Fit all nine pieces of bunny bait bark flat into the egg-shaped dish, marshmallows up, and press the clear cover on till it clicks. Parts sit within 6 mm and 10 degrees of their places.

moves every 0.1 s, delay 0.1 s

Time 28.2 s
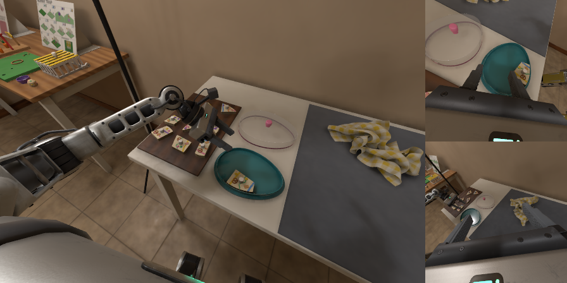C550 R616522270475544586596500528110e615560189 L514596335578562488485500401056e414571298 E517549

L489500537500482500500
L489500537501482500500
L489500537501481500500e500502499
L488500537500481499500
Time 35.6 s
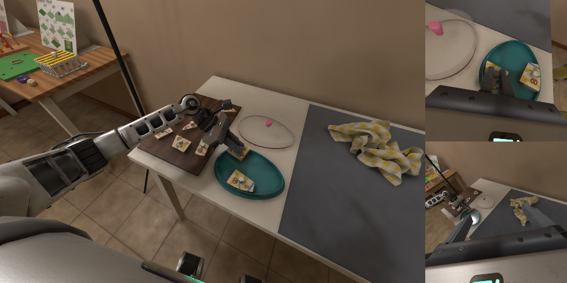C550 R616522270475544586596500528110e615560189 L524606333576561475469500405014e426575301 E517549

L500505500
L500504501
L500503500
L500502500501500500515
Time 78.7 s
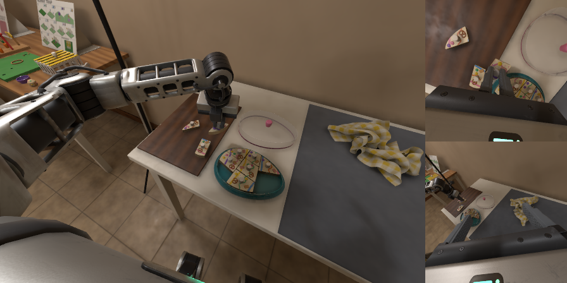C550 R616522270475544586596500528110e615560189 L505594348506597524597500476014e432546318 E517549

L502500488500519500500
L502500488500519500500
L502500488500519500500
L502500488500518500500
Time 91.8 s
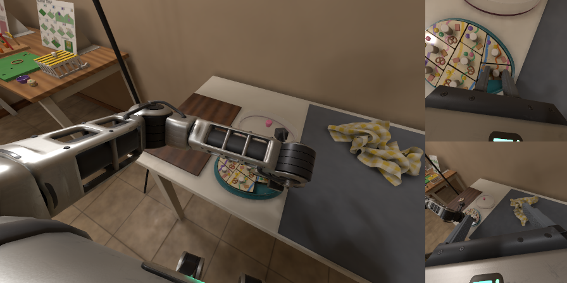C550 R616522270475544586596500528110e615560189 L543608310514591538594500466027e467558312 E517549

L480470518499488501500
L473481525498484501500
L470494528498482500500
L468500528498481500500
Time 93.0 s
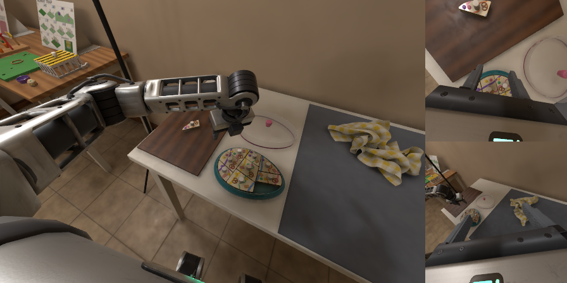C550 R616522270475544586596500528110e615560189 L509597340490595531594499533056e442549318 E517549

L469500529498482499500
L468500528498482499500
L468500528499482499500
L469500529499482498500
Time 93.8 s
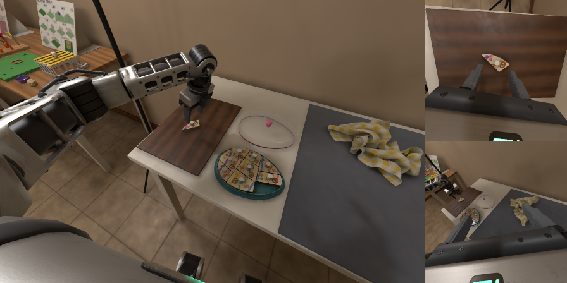C550 R616522270475544586596500528110e615560189 L481598366480597515561500579056e432548317 E517549

L497510502
L500507499
L501505500
L501503500
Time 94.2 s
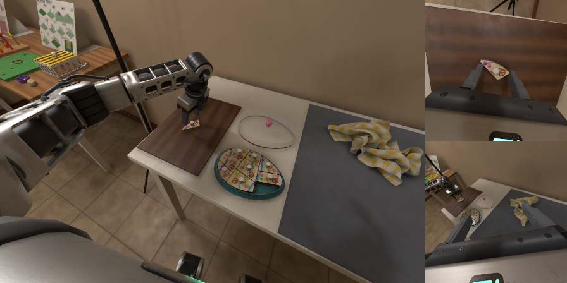C550 R616522270475544586596500528110e615560189 L479604368479597514557500582056e432550317 E517549

L500502500
L500501500
hold
hold
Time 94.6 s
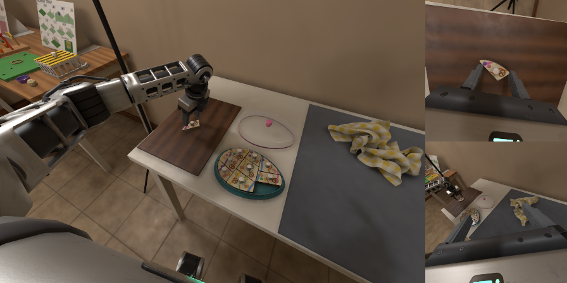C550 R616522270475544586596500528110e615560189 L479605368479597514557500582056e432550317 E517549

L500505500500500500476
L501510500
L501511500
L501509500
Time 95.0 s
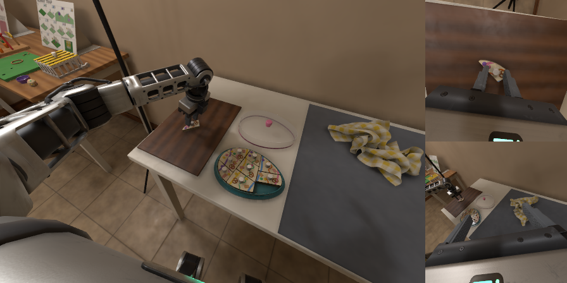C550 R616522270475544586596500528110e615560189 L479607368479597514557500582032e433551317 E517549

L500507500
L500504500
L500502500
hold
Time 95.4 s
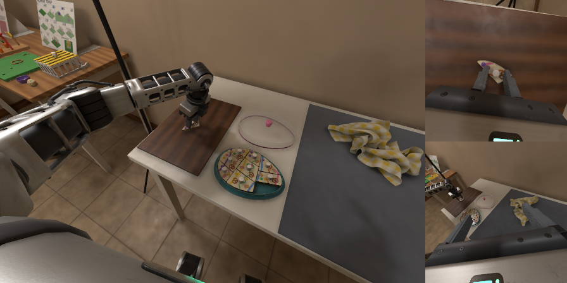C550 R616522270475544586596500528110e615560189 L479610368479597514557500582032e433552316 E517549

hold
L500500500500500500477
hold
hold
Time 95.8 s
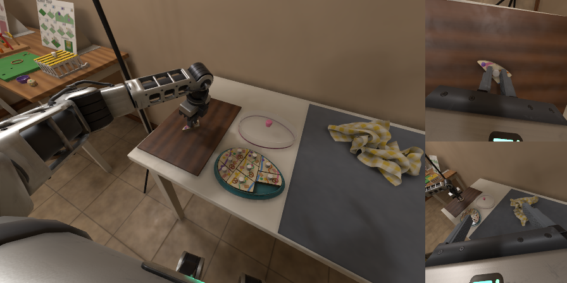C550 R616522270475544586596500528110e615560189 L479610368479597514557500582014e433552316 E517549

hold
L500498500
L500487500
L500475499
L504468496500506500500
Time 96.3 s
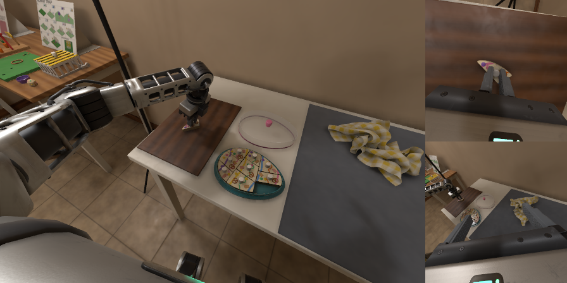C550 R616522270475544586596500528110e615560189 L479608368479597515557500582014e433551316 E517549

L507468493500513500500
L509477490500516500500
L510488489500518500500
L511496488500519500500
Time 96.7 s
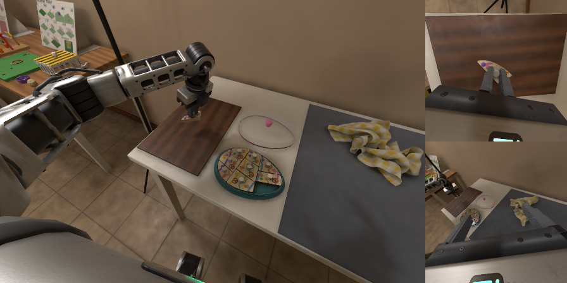C550 R616522270475544586596500528110e615560189 L481596366481597518567500574014e430547317 E517549

L511499488500519500500
L511500488499519500500
L511500489499519500500
L511500488500519500500
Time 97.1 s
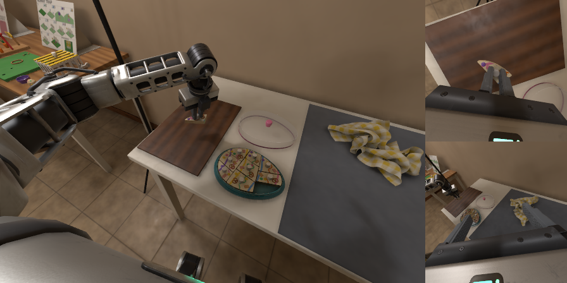C550 R616522270475544586596500528110e615560189 L486594360487597522586500552014e428546317 E517549

L511501488500519500500
L510501488500518500500
L510500488500518500500
L511500489500519499500
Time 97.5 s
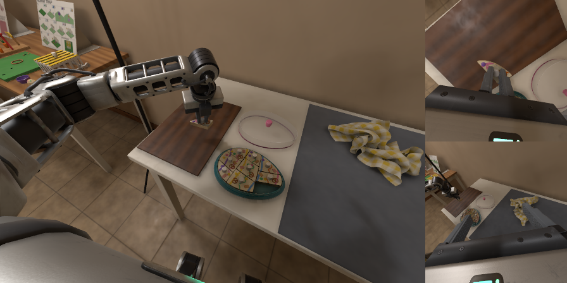C550 R616522270475544586596500528110e615560189 L491594355493597525597500525014e427546316 E517549

L511500489499519500500
L511500488500519500500
L511499488500519500500
L511500488500519500500
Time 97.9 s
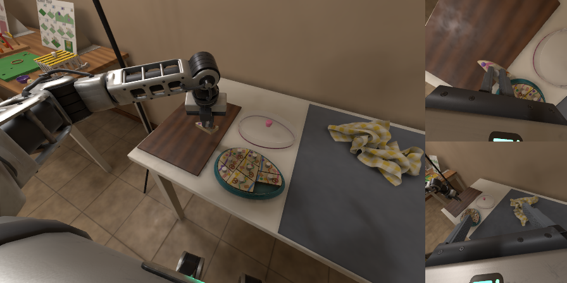C550 R616522270475544586596500528110e615560189 L496594349502597526600500493014e426546316 E517549

L511500488500519500500
L511500488500519500500
L511500488500518499500
L511500488500518499500
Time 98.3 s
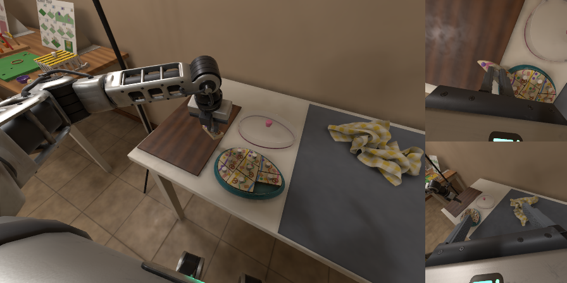C550 R616522270475544586596500528110e615560189 L500594345508597524595500468014e425546316 E517549

L510500488500519500500
L510500488500519500500
L511500488500519500500
L511500488499519500500e504496502
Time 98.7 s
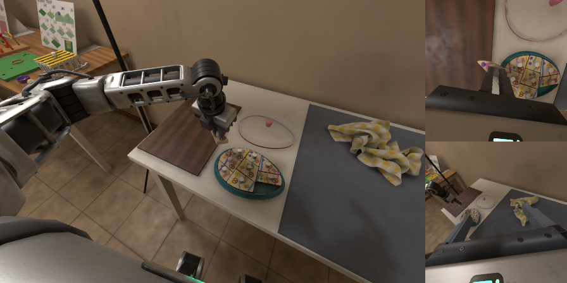C550 R616522270475544586596500528110e615560189 L505594340515597521582500442014e426546316 E517549

L511500488499519500500
L511499489500519500500
L511500488500519500500
L511500488500518500500
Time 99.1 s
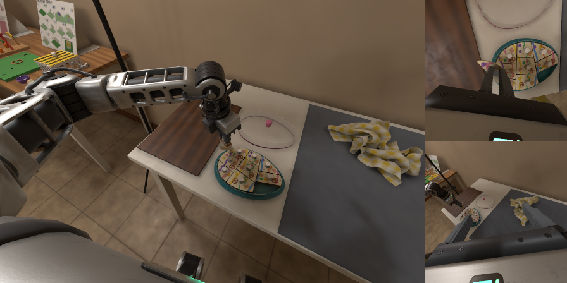C550 R616522270475544586596500528110e615560189 L510594334520597515561499421014e427546317 E517549

L510500488500518500500
L510500488500519500500
L511500488500519500500
L511500488500519500500
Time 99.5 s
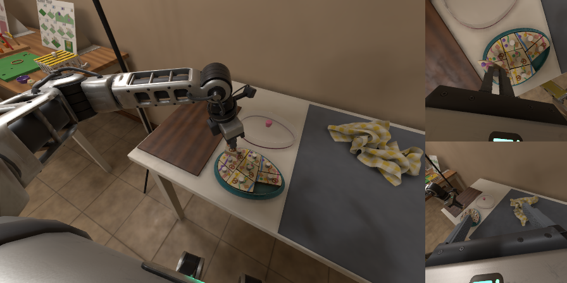C550 R616522270475544586596500528110e615560189 L514594329524597509537500407014e430546318 E517549

L511499487500519499500
L511499488500519499500
L510500488500519500500
L510500488500519500500
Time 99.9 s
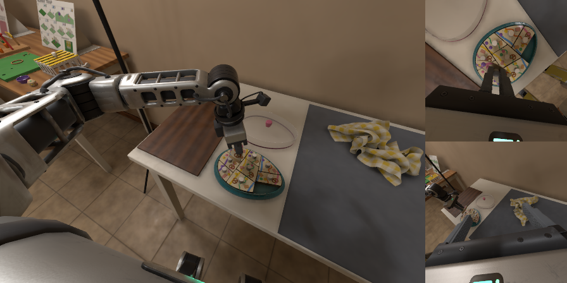C550 R616522270475544586596500528110e615560189 L520594323526597501504500400014e433546318 E517549

L510500488500518500500
L511500488500518500500
L511500488500519500500
L510500488500519500500
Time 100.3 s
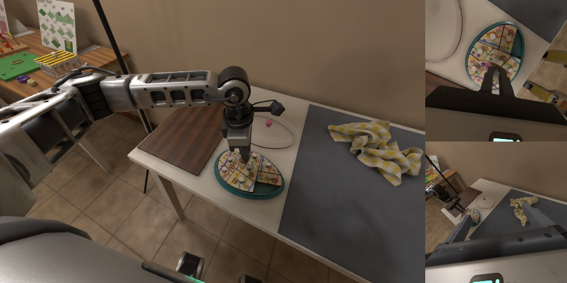C550 R616522270475544586596500528110e615560189 L524594318525597495480500402014e438546319 E517549

L510500488500519500500
L511500488500519500500
L511500488500519500500
L510499488500518500500
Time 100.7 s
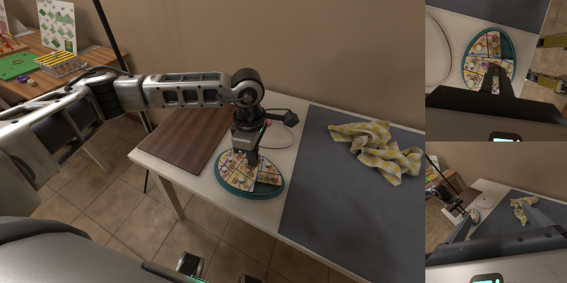C550 R616522270475544586596500528110e615560189 L529594312522597487449500414014e445546320 E517549

L510499488500518500500
L510500488500519500500
L510500488500519500500
L510501488500519500500
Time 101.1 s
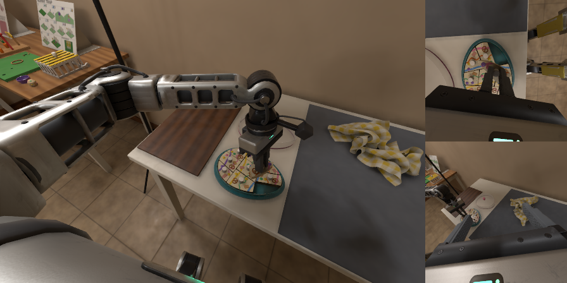C550 R616522270475544586596500528110e615560189 L533594307518597481426500432014e452545320 E517549

L510503488500518500500
L509509490500515500500
L507514493500511500500
L503514496500506500500
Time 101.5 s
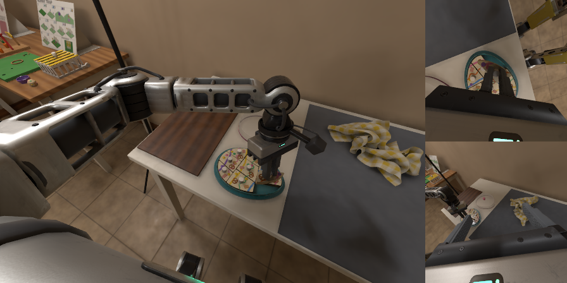C550 R616522270475544586596500528110e615560189 L538596302512597477411500454014e459546319 E517549

L500511499
L500507500
L500504500
L500503500
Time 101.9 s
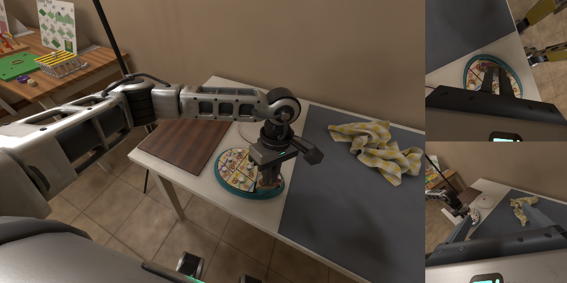C550 R616522270475544586596500528110e615560189 L538601301510597476409500459014e461548318 E517549

L500502500
hold
hold
L500507500500501500500
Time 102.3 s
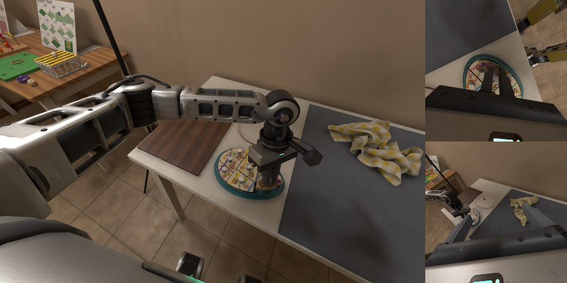C550 R616522270475544586596500528110e615560189 L539602301511597476409500459014e461549318 E517549

L499513500
L499515500
L500513500
L500509500
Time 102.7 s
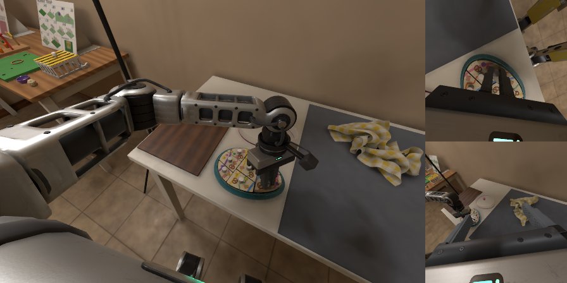C550 R616522270475544586596500528110e615560189 L538607301510597476409500460014e461551317 E517549

L500507500
L500506500
L500504500
L500502500
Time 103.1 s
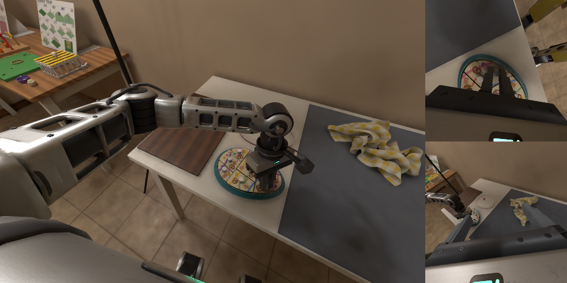C550 R616522270475544586596500528110e615560189 L538610301510597476409500460014e461552316 E517549

L500502500500500500515
L500501500500500500507
L500498500
L500488500
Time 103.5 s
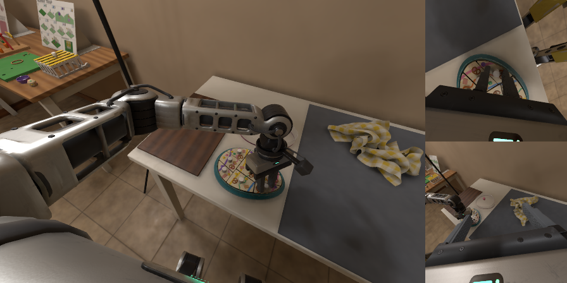C550 R616522270475544586596500528110e615560189 L538611301510597476409500460020e461553316 E517549

L500476502500499499500
L502466509498495499500
L504461517495491498535
L506470524493488496500
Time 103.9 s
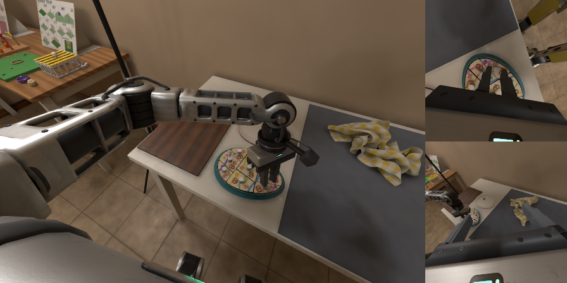C550 R616522270475544586596500528110e615560189 L538604302511596476409501458021e460548318 E517549

L508483528492486495500
L508493530492484495500
L508497530493484494500
L508500530493484494500
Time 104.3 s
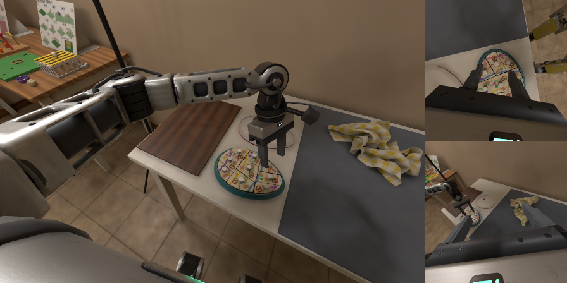C550 R616522270475544586596500528110e615560189 L542592314524592469421500439056e458546319 E517549

L509500531494484493500
L509500531494484493500
L508500530494484493500
L508500530495484492500
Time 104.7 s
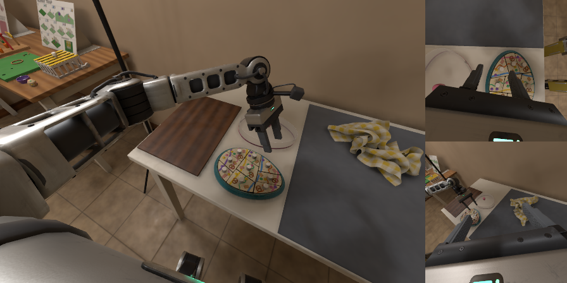C550 R616522270475544586596500528110e615560189 L545592328541585468438500422056e456549318 E517549

L508500531496484492500
L508500531496484491500
L509499531497485491500
L508499531497485491500
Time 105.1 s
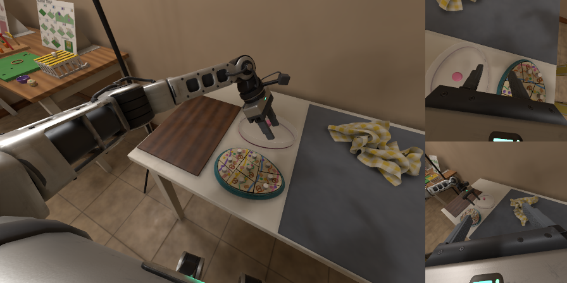C550 R616522270475544586596500528110e615560189 L549592340556578472456500410056e456551317 E517549

L509499530498484491500
L508500531498484491500
L508501530499484491500
L506509524499487493500
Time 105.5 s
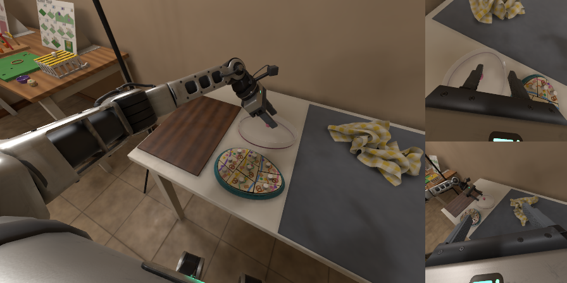C550 R616522270475544586596500528110e615560189 L552592353571568484478500402056e457554316 E517549

L504516517500491495500
L503515510500495497500
L501511503
L501506500
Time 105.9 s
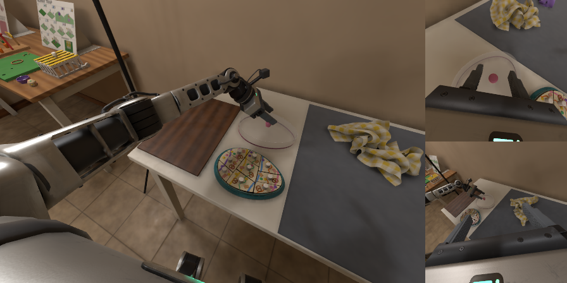C550 R616522270475544586596500528110e615560189 L554596363579561496495500400056e460557314 E517549

L500505500
hold
L499502500
hold
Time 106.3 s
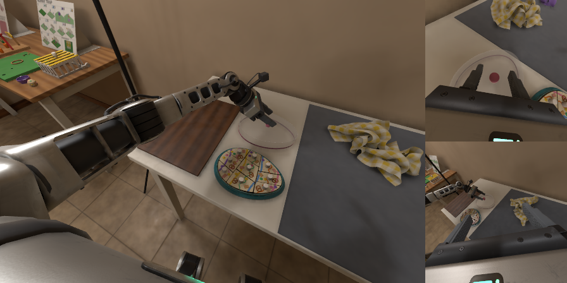C550 R616522270475544586596500528110e615560189 L555599363579561496496500400056e461558314 E517549

L500501500
hold
hold
L499505500500500500484
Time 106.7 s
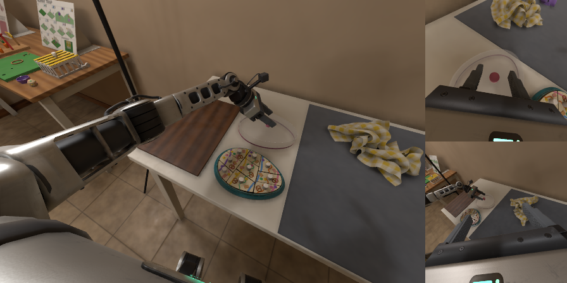C550 R616522270475544586596500528110e615560189 L555599363579561496496500400056e461558314 E517549

L499510500
L499512500
L499509500
L500506500
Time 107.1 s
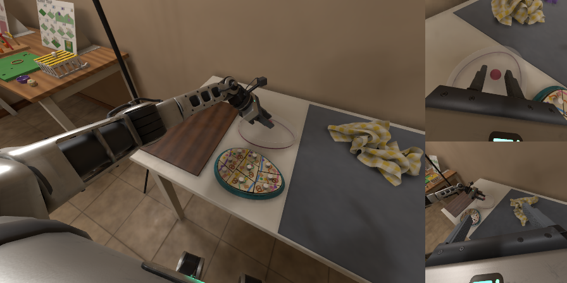C550 R616522270475544586596500528110e615560189 L554603363579561496496500400040e462559313 E517549

L500504500
hold
hold
L500500500500500500473
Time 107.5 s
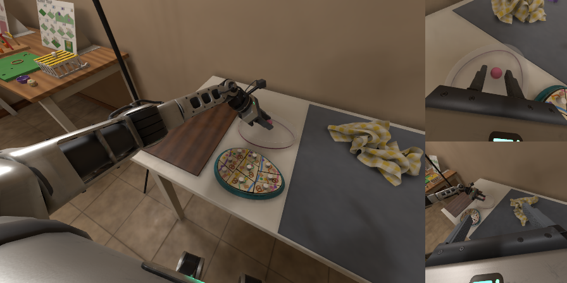C550 R616522270475544586596500528110e615560189 L554605363579561496496500400040e462560313 E517549

hold
hold
hold
L500498500
L500489500
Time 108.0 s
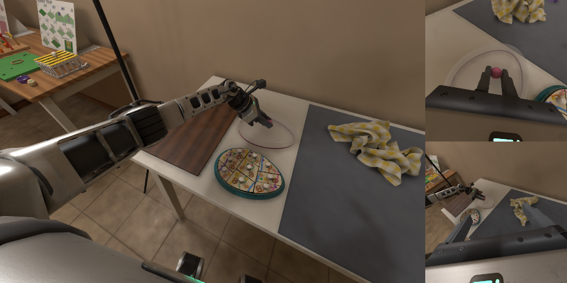C550 R616522270475544586596500528110e615560189 L554605363579561496496500400023e462560313 E517549

L500476500
L499462497
L495456491
L488467477
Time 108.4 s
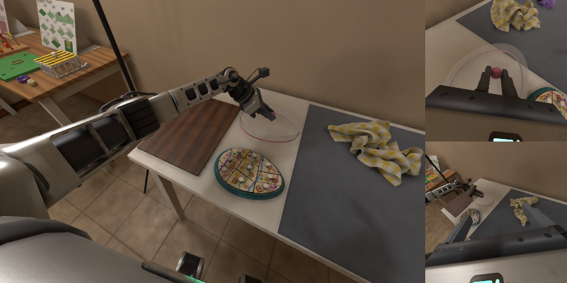C550 R616522270475544586596500528110e615560189 L554593362579561497496500400023e458557315 E517549

L480482463
L477494455
L476498452
L476500452
